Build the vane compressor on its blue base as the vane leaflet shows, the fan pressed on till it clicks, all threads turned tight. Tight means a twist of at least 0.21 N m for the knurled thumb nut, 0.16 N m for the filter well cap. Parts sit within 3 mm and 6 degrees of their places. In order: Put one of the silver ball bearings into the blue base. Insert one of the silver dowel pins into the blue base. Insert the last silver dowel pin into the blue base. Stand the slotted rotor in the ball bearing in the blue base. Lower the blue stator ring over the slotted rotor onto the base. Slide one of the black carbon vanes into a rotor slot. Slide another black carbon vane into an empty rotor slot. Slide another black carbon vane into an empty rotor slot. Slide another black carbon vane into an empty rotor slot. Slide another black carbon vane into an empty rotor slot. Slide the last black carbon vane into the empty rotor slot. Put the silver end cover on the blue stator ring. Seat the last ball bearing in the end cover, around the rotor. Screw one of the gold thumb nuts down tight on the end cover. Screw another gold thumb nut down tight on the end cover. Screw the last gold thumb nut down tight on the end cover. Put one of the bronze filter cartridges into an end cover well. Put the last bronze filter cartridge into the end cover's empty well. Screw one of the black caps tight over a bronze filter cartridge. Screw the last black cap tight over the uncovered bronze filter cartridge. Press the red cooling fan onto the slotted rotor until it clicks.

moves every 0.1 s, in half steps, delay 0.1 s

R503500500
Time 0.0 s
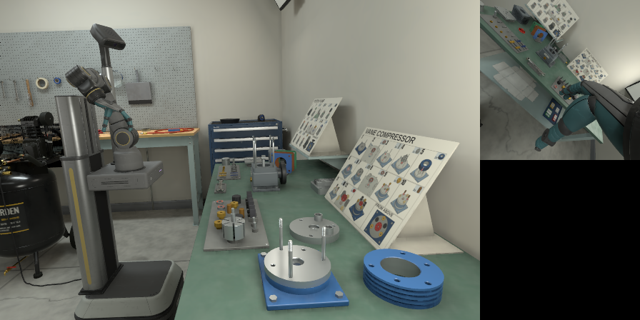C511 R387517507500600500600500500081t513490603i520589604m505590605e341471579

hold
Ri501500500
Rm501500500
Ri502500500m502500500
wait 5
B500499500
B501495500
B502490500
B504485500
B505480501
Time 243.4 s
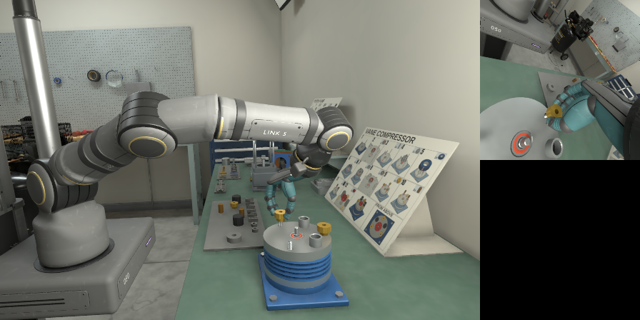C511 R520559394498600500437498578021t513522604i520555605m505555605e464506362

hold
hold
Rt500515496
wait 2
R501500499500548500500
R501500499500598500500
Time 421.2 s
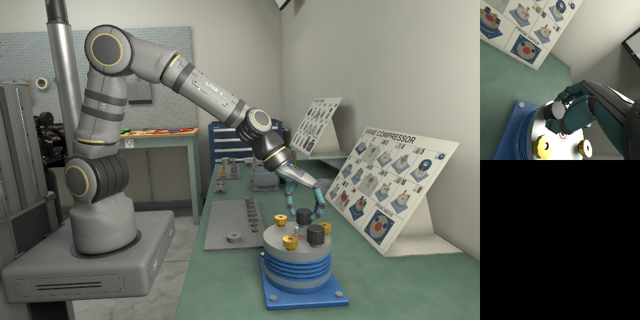C511 R532558393499600499591501459032t513518604i520562606m505562605e441471394

Rt500504500m500501500
Rt500505499i500496499m500496499
Rt502518495i499489498m499489497
Rt503530488i498483495m499484494
Rt504533486i498483495m499484494
Rt504533486i498483495m500484494
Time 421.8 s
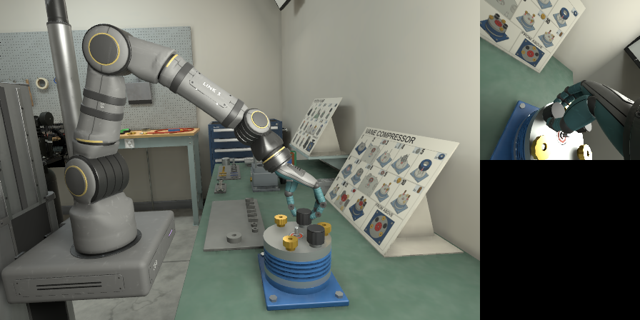C511 R533558393501600500594499466026t513521604i520559605m505559605e440471394

R501500499500506503500m500484494
R501500499500536503500e514502500
R501500499501572501500
R501500499500600500500
R501500499499610499500
R500500500497604500500
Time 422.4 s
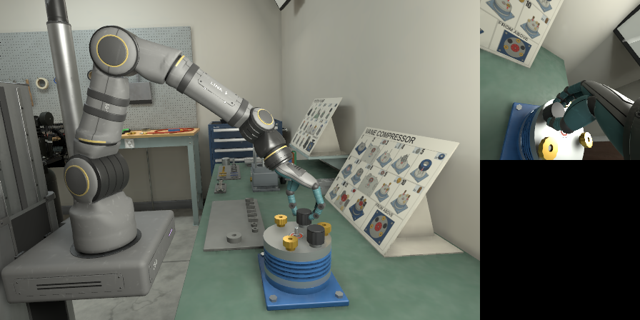C511 R533558393499600501579501438025t512521604i521558605m506559605e444472395

R500500500497592500500
R499500499499584501500
R499500499500576500500
R497500497500554500500
Rt509533485m498483493
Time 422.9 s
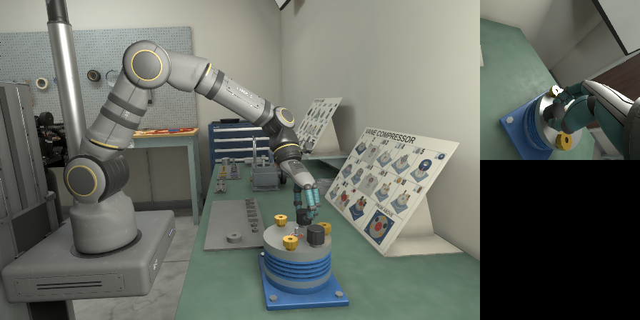C511 R533558393500600500523500403024t509522604i521557605m506560605e456478397

hold
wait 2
Rt506518495i498492498m500491497
Rt499500500i500499500m501500500
Rt500499500i500501500m500501500
Rt500499500i500502500m500502500
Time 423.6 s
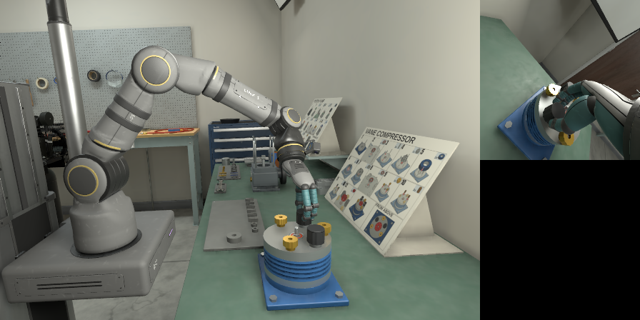C511 R533558393500600500511499401025t508521604i522558605m506560605e459480398

Rt500499500i499502500m500502500
Rt500498500i500502500m500503500
Rt502490500i499508500m500508500
Rt503491500i499510500m500506500
Rt504494500i498506500m500503500
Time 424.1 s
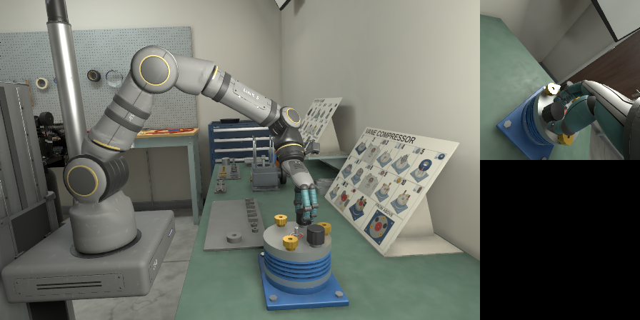C511 R533558393500600500511500401034t508517604i522562605m506565605e458480398

Ri499501500
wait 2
Ri499501500m500499500
Rt501495501i498506501m499490496
Rt501487501i496514501m498475482
Rt501482500i495519499m499471466
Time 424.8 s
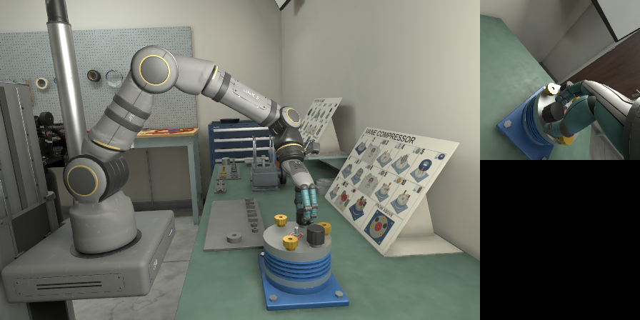C511 R533558393500600500511500401044t512510605i520569606m506566605e458480398

Rt500483498i494515497m501478463
Rm503483468
R503496508m501493480
Rm500499494
hold
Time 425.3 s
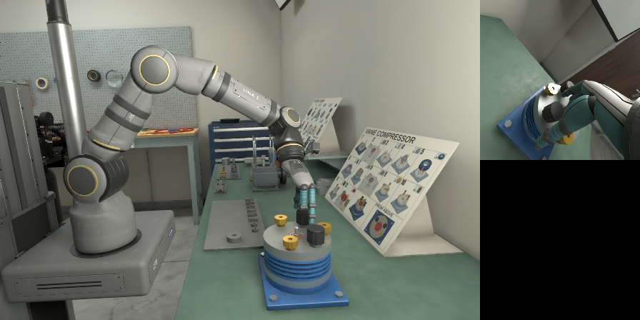C511 R533558393500600500511500401060t513490603i513588604m505537564e458480398

hold
R501476499e496498493
R501452499
R500436497
R499438499
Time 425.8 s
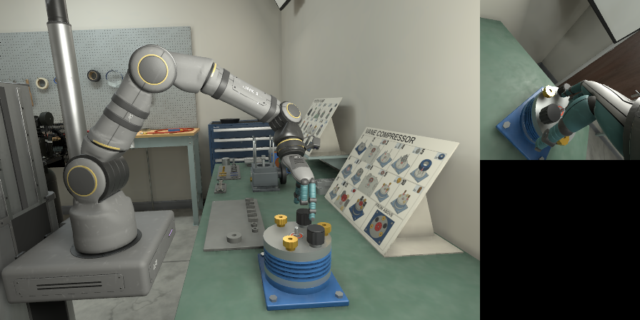C511 R533554393500600500511500401061t512489603i513589604m505537563e458480397

R500456500
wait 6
R500500497
hold
hold
B500502500
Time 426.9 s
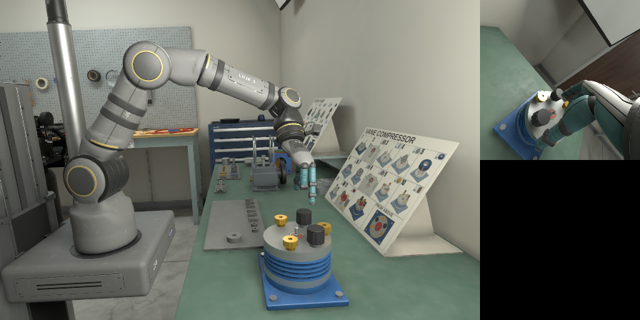C511 R533547393500600500511500401061t512489603i513589604m505537563e455478397

B500508500
B500518500
B500528500
B500537500
B500545500
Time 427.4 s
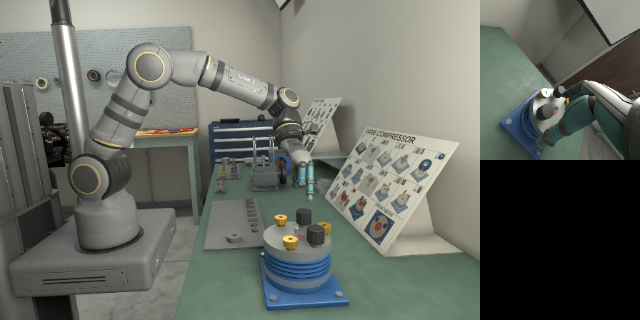C511 R533547398500600500511500401061t512489603i513589604m505537563e455478403

B501552500
B501559500
B501565500
B500570500
B500573500
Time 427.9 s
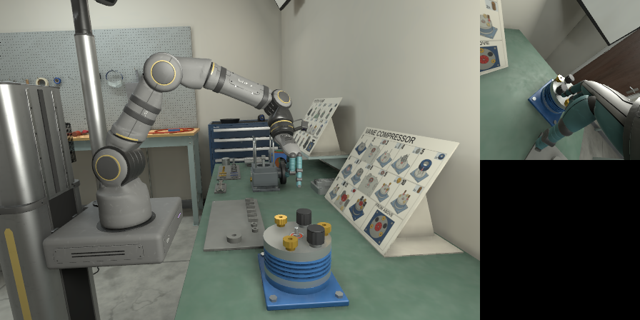C511 R532547422500600500511500401061t512489603i513589604m505537563e455478430

B500574500
B501575500
B501574500
B500572500
B500568500
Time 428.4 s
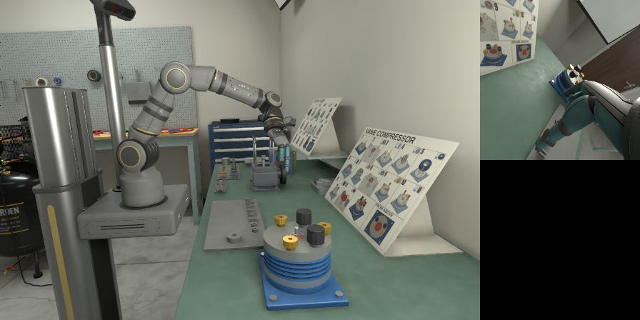C511 R531547464500600500511500401061t512489603i513589604m505537563e454478468

B500563500
B501557500
B500550500
B500543500
B500534500
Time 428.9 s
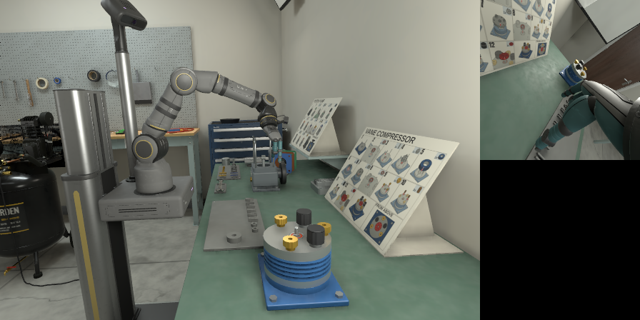C511 R531547495500600500511500401061t512489603i513589604m505537563e453478499

B500525500
B500515500
hold
hold
hold
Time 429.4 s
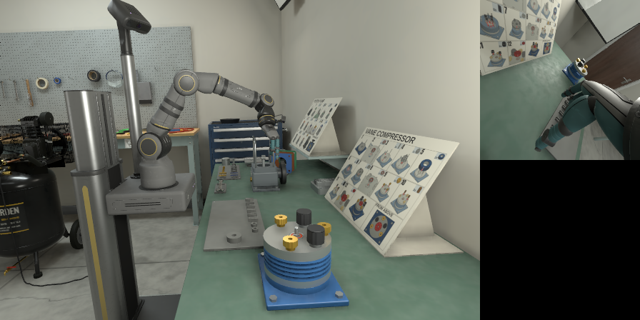C511 R530547506500600500511500401061t512489603i513589604m505537563e453478510

hold
R500472503500498500500
R500442508500496500500
R499412530500484500500
R499400557500472500500t500503501i500492502
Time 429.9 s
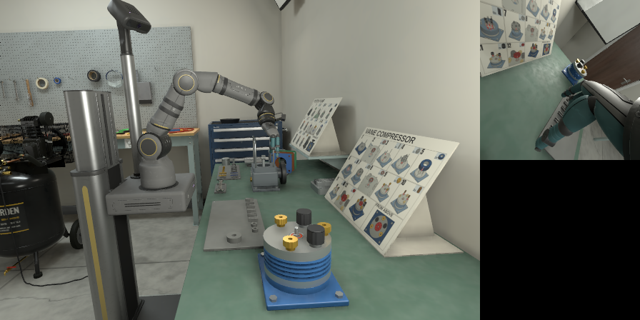C511 R530545506500600500511500401061t512489603i513589604m505537563e452477510

R497410588500456500500t500508501i500486501
R496428609500444500500t500511501i500484501
R496454626500436500500t500512500i500488500
R496474634500432500500t500511500i500488500
R496488637500430500500t500512500i500488500
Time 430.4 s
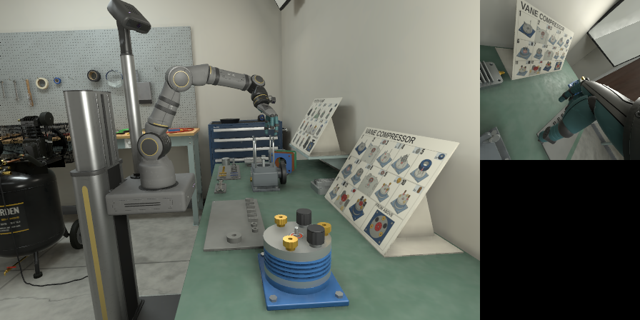C511 R530528521500600500536500407045t513498605i513574605m505537563e445474514

R496494640501430501500t500513500i500495500
R496498640501430501500t500511500i500495500
R496500640503430500500i501492499m500500499
R495500639501430499500t500498500i500498500m501500500
R495500639501428499500t500502500m501500500e524514515
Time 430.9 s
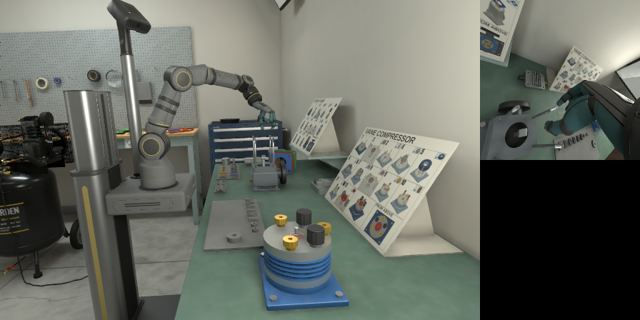C511 R529525553500600499580500440021t513516604i513561605m505537562e445474518

R495500639501428499500t501510498i501491498m500500499
R498502639501430501500t500502500i499501500m499500500
R496506637501430501500t500507499i500494499
R496514637503430500500t500497501i499506501m500500501
R496526634503430500500
